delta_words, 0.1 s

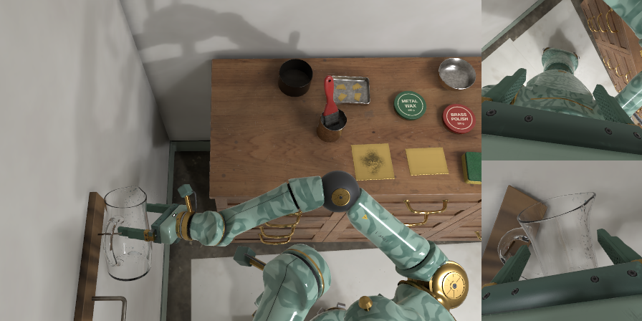R -256 1068 277, -95 27 18, 32 67 67, 110. L 76 835 80, 0 100 0, 70 0 72, 110. Camera 1302, 0 93 37, 100 0 0

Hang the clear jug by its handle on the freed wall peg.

R right 28 up 8 near 7 tipaway 0 L right 0
